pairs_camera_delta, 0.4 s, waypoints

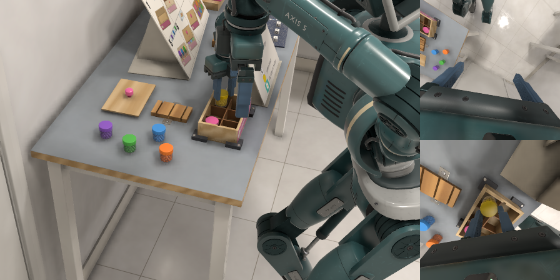R 38 -129 1640, -6 77 64, 86 -29 43, 34. L 50 -87 1020, -5 77 64, 5 64 -77, 110. Base. Camera 1024, 5 -77 -64

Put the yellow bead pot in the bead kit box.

R: position x=-2 y=+18 z=+15 rotation rx=-0.2 ry=+0.3 rz=+0.5 grip=-33 | L: position x=+0 y=+0 z=+0 | base forward=+0 left=+0 turn_left=+0.0
